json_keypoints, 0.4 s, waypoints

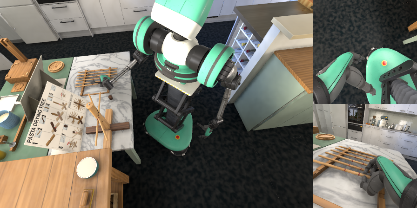R 267 -585 783, 20 -51 -83, -68 -69 25, 0, tips 18 34 107, 19 54 109, 7 44 69, -10 41 61, -21 40 55. L -1 282 520, -5 -69 -72, -48 -62 62, 96, tips 15 12 123, 21 -106 124, 4 -106 125, -13 -107 122, -28 -104 102. Base. Camera 579 313 1718, -40 -35 -85, -63 78 -3
{"right": {"points": [242.6, -523.6, 883.0, 273.9, -578.1, 780.3, 260.2, -591.9, 785.3], "thumb": [17.5, 34.0, 106.9], "index": [19.1, 53.8, 108.6], "middle": [6.7, 43.7, 68.7], "ring": [-9.9, 40.9, 60.7], "little": [-21.4, 40.2, 54.8]}, "left": {"points": [6.0, 364.5, 606.4, -28.5, 246.1, 555.7, 27.4, 317.6, 483.5], "thumb": [15.1, 12.0, 123.1], "index": [21.1, -105.7, 124.2], "middle": [4.0, -106.2, 125.3], "ring": [-12.5, -106.9, 121.6], "little": [-28.1, -104.4, 102.2]}, "base": [0.0, 0.0, 0.000]}

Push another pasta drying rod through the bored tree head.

{"right": {"points": [210.9, -533.6, 1029.5, 260.5, -573.7, 927.3, 249.8, -590.3, 930.6], "thumb": [17.6, 36.2, 105.4], "index": [19.7, 50.4, 106.4], "middle": [6.7, 43.7, 68.8], "ring": [-10.1, 40.8, 60.8], "little": [-20.8, 39.8, 54.9]}, "left": {"points": [5.8, 364.7, 606.3, -28.7, 246.3, 555.6, 27.3, 317.7, 483.4], "thumb": [15.0, 12.0, 123.1], "index": [21.1, -105.6, 124.2]}}
